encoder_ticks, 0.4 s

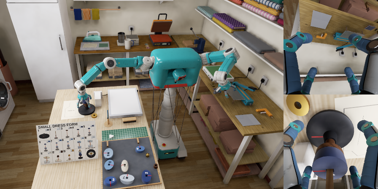R joints 59 100 -121 49 139 -68 84, 155 -817 115, -22 2 -97, -76 -63 16, 118, tips 0 -65 123, 65 0 123, 0 66 124, -65 0 123. L joints 121 40 -110 74 -66 115 -71, 474 260 375, -23 59 -77, -48 -76 -44, 84, tips 0 48 123, 49 0 123, 0 -49 123, -49 0 123. Torso joints 457. Base. Camera 1603 -621 1257, -79 16 -60, 17 98 4
2722,3187,673,2600,3635,1280,3009,118,0,-65,123,65,0,123,0,66,124,-65,0,123,3422,2505,798,2893,1296,3351,1242,84,0,48,123,49,0,123,0,-49,123,-49,0,123,457,0,0,2048

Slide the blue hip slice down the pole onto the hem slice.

2749,3152,693,2530,3613,1217,3018,117,0,-65,123,65,0,123,0,65,123,-65,0,124,3422,2504,798,2892,1296,3351,1241,85,0,48,123,50,0,123,0,-50,123,-49,0,123,457,0,0,2048
